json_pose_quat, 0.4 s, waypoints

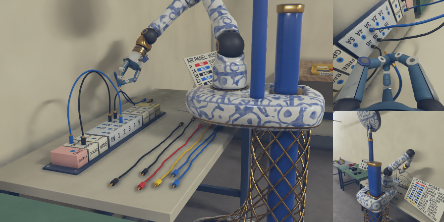R 510 64 206, 32 63 -71, 85 14 51, 2, tips 0 -4 141, 10 3 144, -12 1 144. Base. Camera -128 1542 530, 27 -92 -27, -96 -28 -3
{"arm": {"position": [0.510, 0.064, 0.206], "rotation": [0.056, -0.535, -0.754, -0.377], "gripper": 0.002, "thumb": [0.000, -0.004, 0.141], "index": [0.010, 0.003, 0.144], "middle": [-0.012, 0.001, 0.144]}, "base": [0.000, 0.000, 0.000]}

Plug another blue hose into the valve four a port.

{"arm": {"position": [0.481, 0.072, 0.190], "rotation": [-0.018, -0.421, -0.820, -0.386], "gripper": 0.009, "thumb": [0.000, 0.006, 0.134], "index": [-0.014, -0.008, 0.126], "middle": [0.013, -0.008, 0.126]}}
